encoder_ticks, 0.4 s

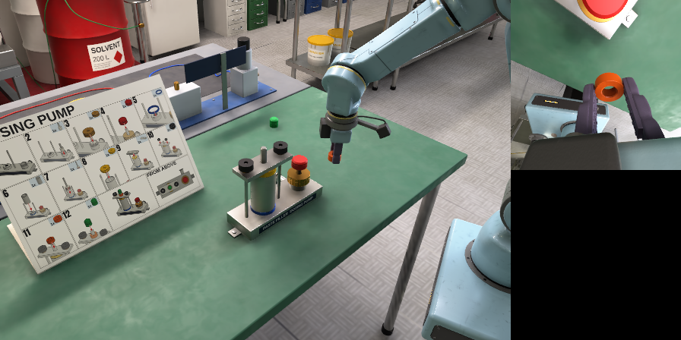R joints 4 15 9 119 -18 53 -34, 462 22 137, 0 0 -100, 45 -89 1, 28. Torso joints 515. Base. Camera 241 816 693, 38 -71 -59, -88 -48 0
2095,2224,2147,3403,1847,2653,1662,28,515,0,0,2048

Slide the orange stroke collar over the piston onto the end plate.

2027,2264,2181,3188,1768,2874,1618,19,515,0,0,2048
